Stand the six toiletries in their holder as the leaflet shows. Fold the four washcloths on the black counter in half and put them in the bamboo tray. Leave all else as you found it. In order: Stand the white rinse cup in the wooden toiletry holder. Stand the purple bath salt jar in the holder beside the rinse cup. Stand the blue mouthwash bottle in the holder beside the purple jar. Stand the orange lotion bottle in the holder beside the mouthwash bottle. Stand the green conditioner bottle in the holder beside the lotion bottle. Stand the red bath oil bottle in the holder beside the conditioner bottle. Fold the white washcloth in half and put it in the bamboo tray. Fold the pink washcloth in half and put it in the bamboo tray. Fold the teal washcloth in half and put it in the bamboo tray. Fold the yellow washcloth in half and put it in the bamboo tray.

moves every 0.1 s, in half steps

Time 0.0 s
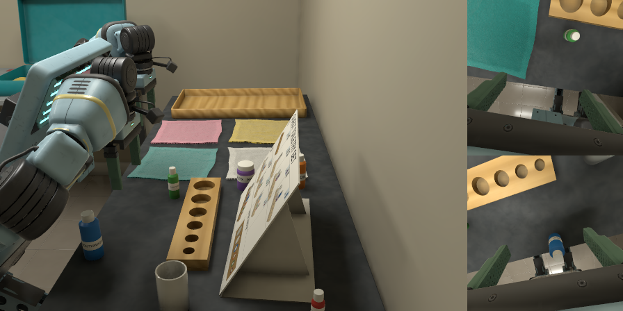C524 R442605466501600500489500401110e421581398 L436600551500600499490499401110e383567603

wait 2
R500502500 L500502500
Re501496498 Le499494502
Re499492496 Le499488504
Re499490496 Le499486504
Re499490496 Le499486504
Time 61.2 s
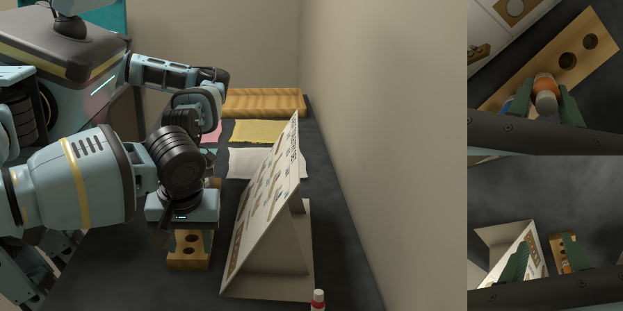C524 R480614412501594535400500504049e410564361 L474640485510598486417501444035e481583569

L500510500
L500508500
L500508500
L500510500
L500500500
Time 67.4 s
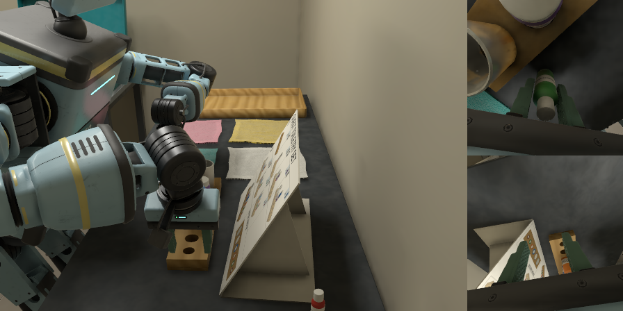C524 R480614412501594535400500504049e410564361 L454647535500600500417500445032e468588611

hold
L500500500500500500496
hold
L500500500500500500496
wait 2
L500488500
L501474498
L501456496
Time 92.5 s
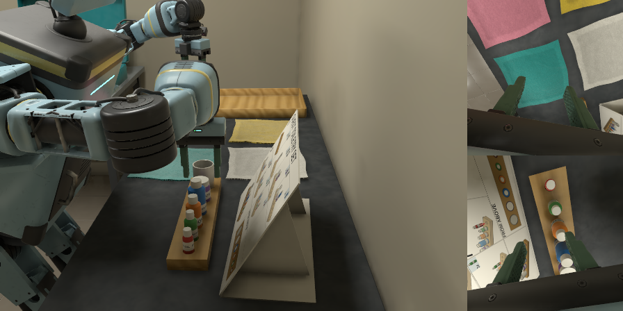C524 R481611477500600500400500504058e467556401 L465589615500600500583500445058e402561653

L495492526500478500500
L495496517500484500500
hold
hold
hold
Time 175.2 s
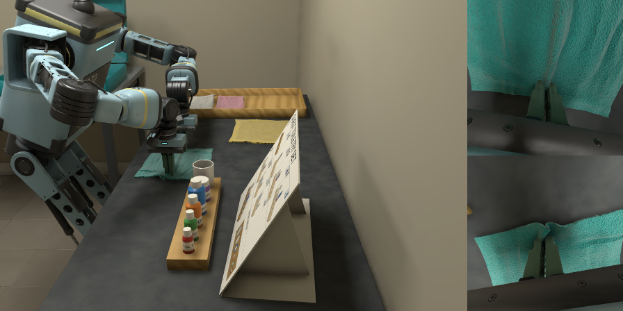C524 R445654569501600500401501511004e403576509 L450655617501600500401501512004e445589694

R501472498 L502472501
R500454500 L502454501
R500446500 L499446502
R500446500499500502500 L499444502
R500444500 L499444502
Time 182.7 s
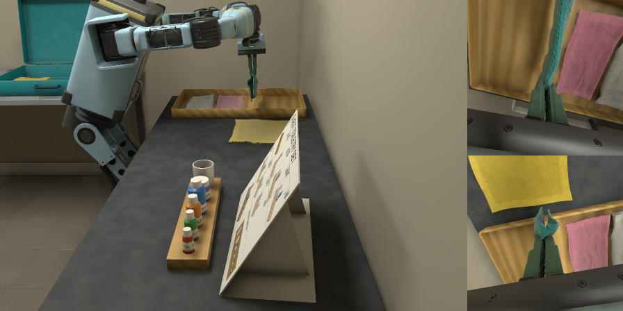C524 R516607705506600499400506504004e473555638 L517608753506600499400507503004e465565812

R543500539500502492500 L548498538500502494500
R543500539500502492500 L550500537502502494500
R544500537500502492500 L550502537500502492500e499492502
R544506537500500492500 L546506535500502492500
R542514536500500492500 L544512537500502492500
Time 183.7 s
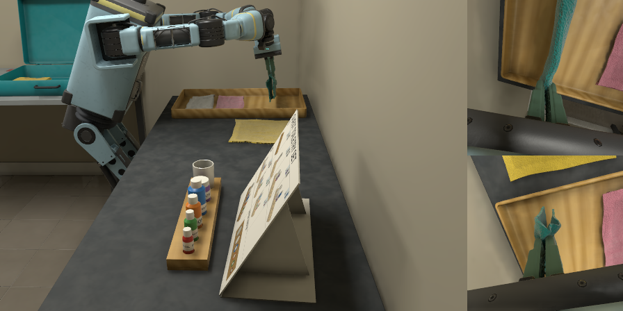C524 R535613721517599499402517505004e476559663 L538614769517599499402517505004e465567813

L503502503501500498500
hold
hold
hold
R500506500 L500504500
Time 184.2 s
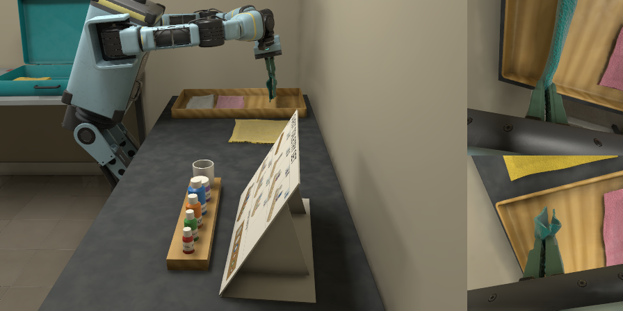C524 R535613721517599499402517505004e476559663 L538614769517599499402517505004e465567813

R500512500 L499512498501500498500
R500522500501502498500 L499522498
R500528500 L500530500
R499532498 L500534500
R498534499 L498534499
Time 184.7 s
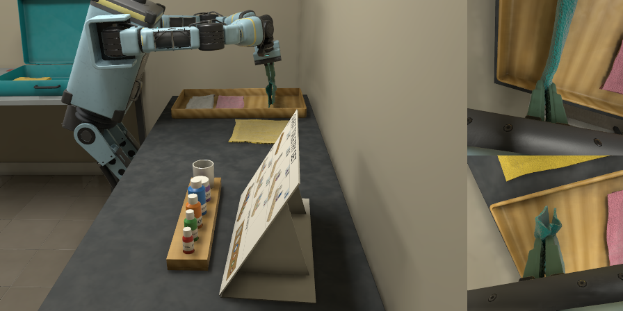C524 R535620720518598499402518506004e476562662 L538621769518598499402518505004e464570813

R492534500501500498500 L490532499501500498500
R485530500501500496500 L484530500499500496500
R479524500500500494500 L479526500498500493500
R475522501500500492500 L477522502498500491500e485508533
R475522501501500490500 L475520501500500492500
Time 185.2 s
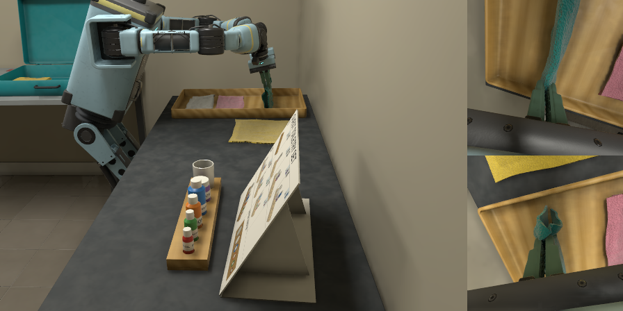C524 R530628721523597499403523506004e476566658 L533629769523597499403523505004e461574819

R475522501499500489500 L475522501501500490500
R477522500499500489500 L475524499499500489500
R477524502499500489500 L475522501499500489500
R477522502499500489500 L475522501499500489500
R477522500499500489500 L475524501499500489500
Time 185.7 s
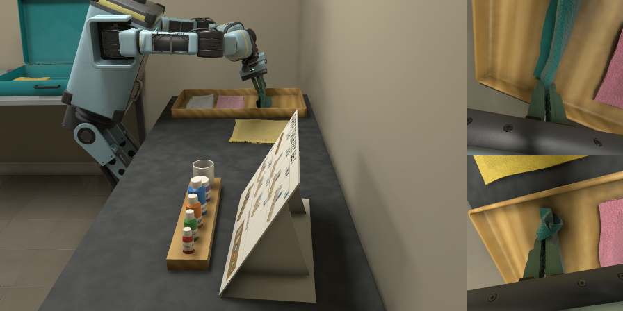C524 R524634721532595498405532505004e476567653 L526635770532595499405532505004e456578827

R477524500501500490500 L477524500499500489500
R477524502499500487500 L477522500499500489500
R477524500499500487500 L477524500499500487500
R477524500499500487500e499502496 L477524502499500487500
R477526500499500489500 L477526502499500489500
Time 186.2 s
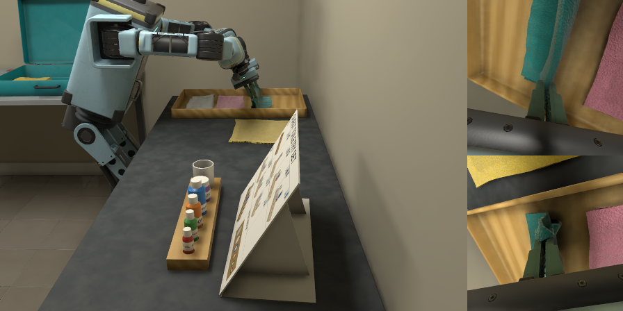C524 R517641721542591498410542505004e476570651 L520642770542591498410542505004e451583833

R479524502499500489500 L479524500499500489500
R477526502500500492500 L477526500500500492500
R479524500500500492500 L477524500500500492500
R479524500500500492500 L477524502500500492500
R479522500500500494500 L479522500500500494500
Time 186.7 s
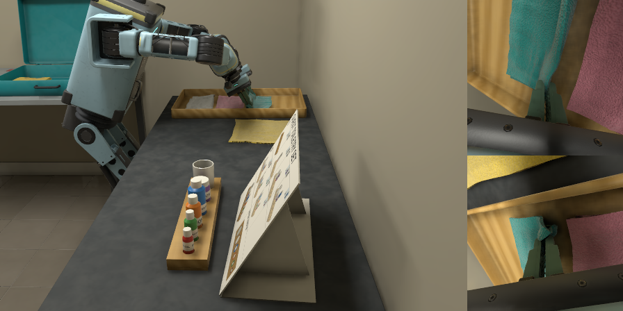C524 R511648722549587498413549505004e475573651 L514648770549587498413549505004e447587836

R484516500 L485516500
R489510501499500498500 L491510502
R496506501 L496506501501500498500
hold
hold
hold
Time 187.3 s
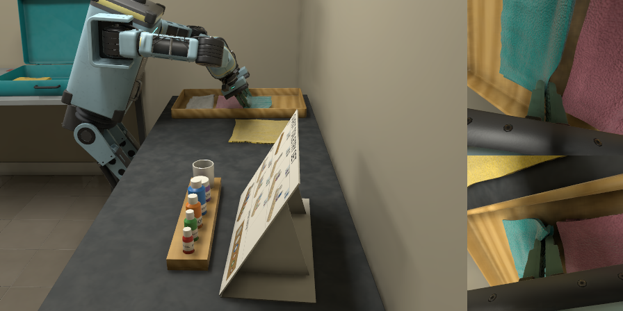C524 R509649722550587497414550504004e475575652 L512650770550586498414550504004e445589837

R500498500500500500510 L500498500500500500510
R498496499500500500514 L498496499500500500514
R496494499 L496494501
R496494499500500500506 L496494501500500500506e501490504
R498496501
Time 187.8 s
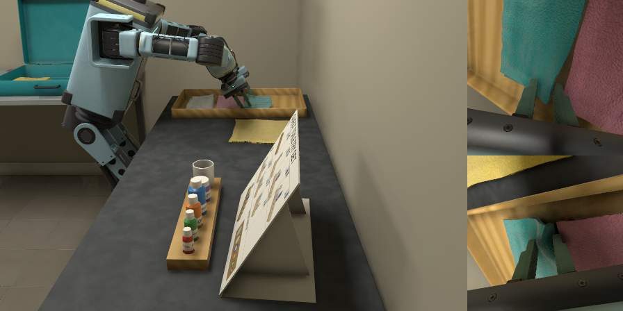C524 R509648722550587498414550504024e475574652 L511649771550586498414550504024e445588838

R498496501 L498496499
R498494499 L496496499
R498494499 L496494499
hold
R500500500500500500503
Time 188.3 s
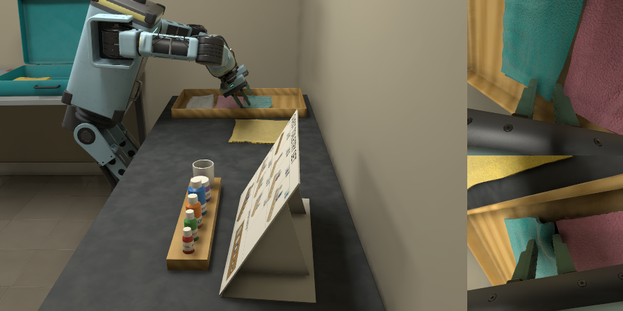C524 R508647722550587497414550504024e475574651 L510648770550586498414550504024e445587838

R500500500
hold
hold
hold
R496494501 L496494501
R492484500 L491486502500500500503
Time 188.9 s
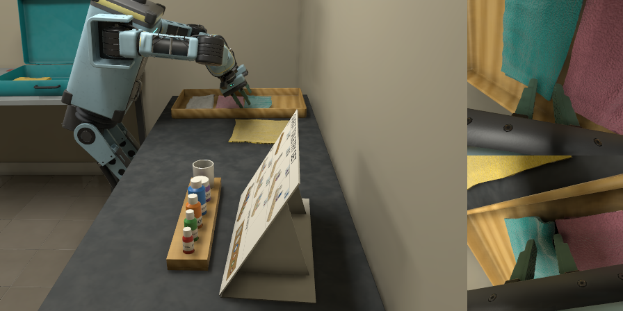C524 R507647722550587497414550504027e475573651 L510647770550586498414550504024e445587838

R484472500 L485472502
R477462500 L477462500
R477456502499500502500 L475456501499500502500
R481454501501502504504 L481454501500500506504
R494456498500502515500 L498456501500500515500
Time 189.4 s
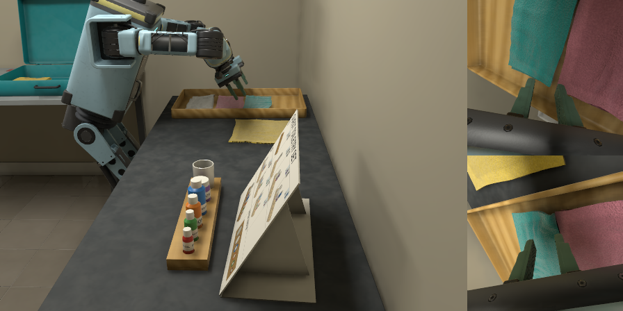C524 R502636722548588498412548505031e476568650 L505636771547588498412547504031e444582841

R509460496500500523505 L510458501502500523503
R521460498502500530500 L521458500502500530500
R523458498502500532503 L523458498502500532504
R523456498501500534500 L525458499502500532500
R523456498501500534504 L525458501502500532503
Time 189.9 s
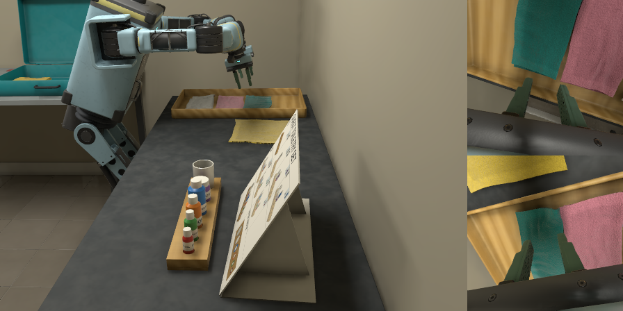C524 R508624721521598499402521506041e476563648 L510625770521598499402521505041e452574834

R521460498502500532500 L523460500502500532500
R519462497503500528500 L521462500502500530500e533470457
R515470498502500521500e500486515 L517470498500500521500
R508480500501500513500 L511480499501500513500
R504490501500500506500 L504490501500500506500
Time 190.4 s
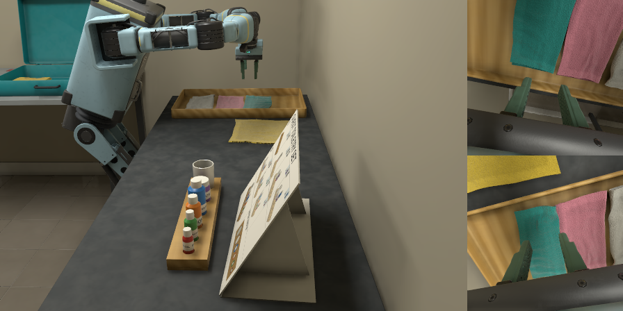C524 R512616721501600501400501506041e476560652 L515617770500600500400500505041e459568824

hold
hold
hold
B500498499
B502493496
B504485491
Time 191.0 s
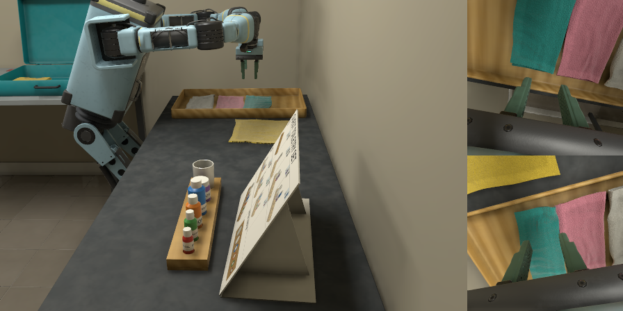C524 R512616720500600501400500506041e476560651 L515617769500600499400500505041e460568823

B505478487
B506472484
B507469482
B507468481
B507469482
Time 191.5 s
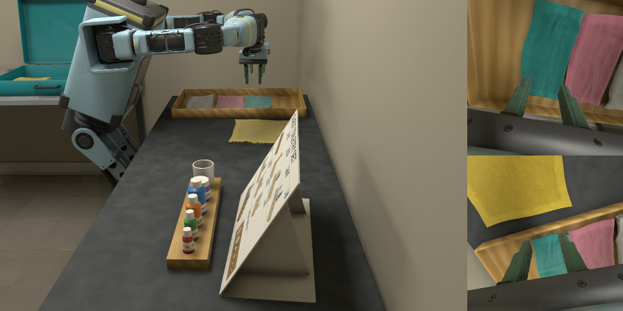C524 R516616696500600501401500512041e475560630 L522617745500600500401500512041e470568803

B506472484
B505478487
B504485491
B502492496
hold
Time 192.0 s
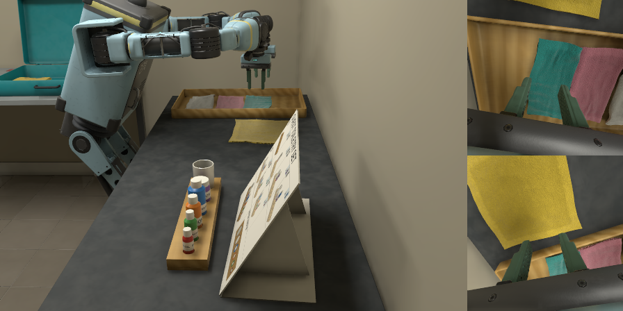C524 R518616679500600501401500517041e474560615 L526617728500600500401500516041e476568788

hold
hold
hold
hold
R501504488 L501504488
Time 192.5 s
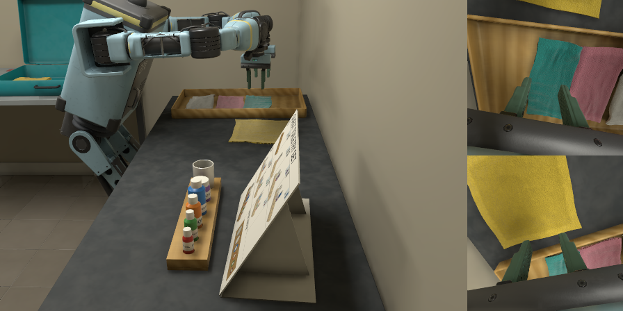C524 R517616680500600501401500517041e474560616 L525617728500600500401500516041e476568788

R503508474 L501508473
R505516452500498500500 L501516451500498500500
R508522432500496500500 L504520433
R510528420500496500500 L505524422500496500500
R510528420 L504524418
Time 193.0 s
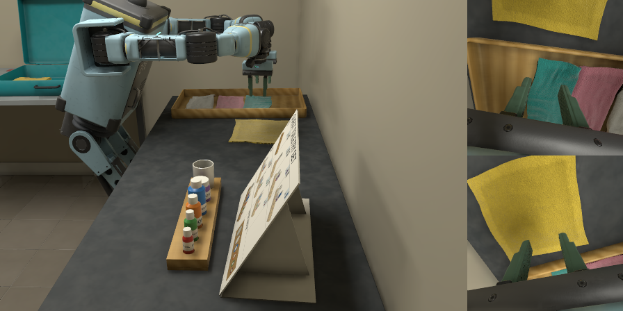C524 R519621665500600501401500514041e472562604 L526621714500600500401500514041e480571776

R510528420500496500500 L504526418500498500500
R510526420 L503526420500498500500e512506425
R510526420498498501500 L503526422500496500500e508504425
R510524426498498501500 L504522426e505506429
R507520446500498500500 L503518445
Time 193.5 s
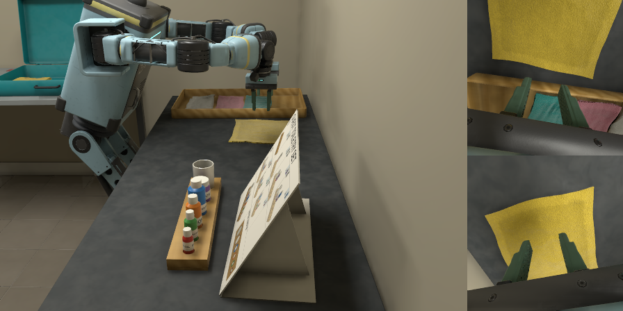C524 R521628644500600500401500512041e466566591 L527628693500600500401500511041e483573756

R505512466500498500500 L503510466
R502502486 L502504486
hold
R500500500
hold
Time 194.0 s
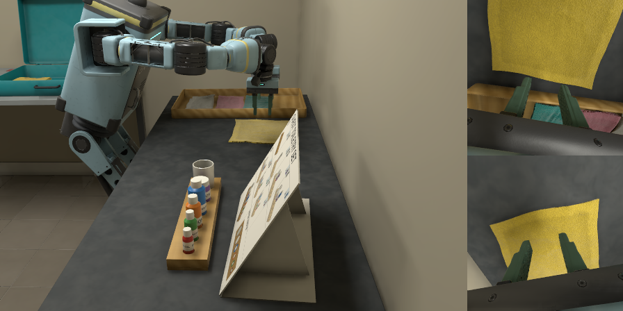C524 R522629639500600500401500511041e465567588 L527630688500600500401500511041e483574752

R500502500
R501510502 L500508500500498500500
R501520502 L501520502
R503536503500498500500 L501538504
R505550504 L501550504500498500500
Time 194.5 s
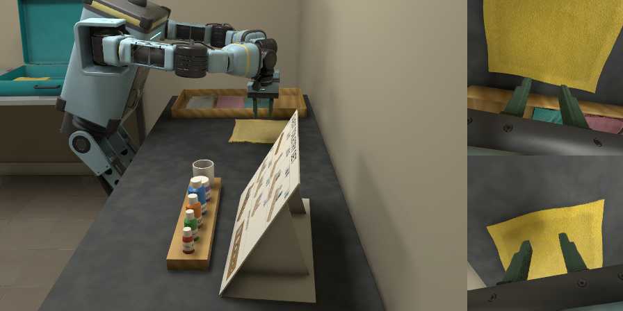C524 R522635640500600500401500510041e465569589 L527635689500600500401500510041e482576752

R505558505 L502558507
R505560504501498498500 L502562507500498500500
R505560504 L501562504
R503556503 L499556502
R499542502 L500542500e495514495
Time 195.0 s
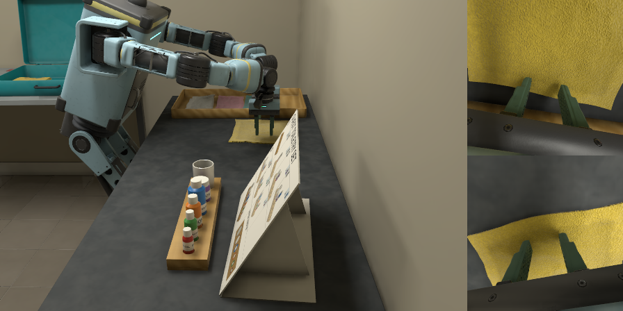C524 R523651641500600500400500509041e466577593 L527651690500600500400500509041e480585751

R501526498 L500526500
R500512500 L501512498
hold
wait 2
R500500500 L500502500
R500504500 L500504500
